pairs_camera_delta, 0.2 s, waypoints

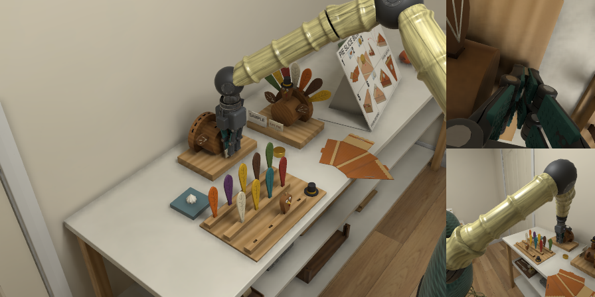R 28 -5 1520, 4 80 59, 75 36 -55, 4. Base. Camera 966, -4 -80 -60

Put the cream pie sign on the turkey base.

position x=+1 y=+4 z=+3 rotation rx=+0.4 ry=+0.2 rz=-0.3 grip=-4 | base forward=+0 left=+0 turn_left=+0.0
